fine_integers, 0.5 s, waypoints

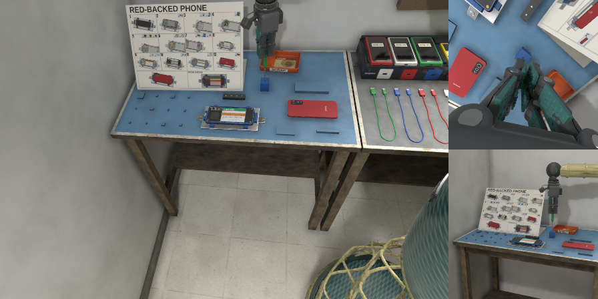R 791 -228 988, 0 -1 -100, 85 -53 0, 6. Base. Camera 271 425 1585, 46 -37 -81, -72 -69 -9
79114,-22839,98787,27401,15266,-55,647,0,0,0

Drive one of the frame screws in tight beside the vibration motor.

82267,-13892,95720,27974,14183,-6,0,-4,0,-5
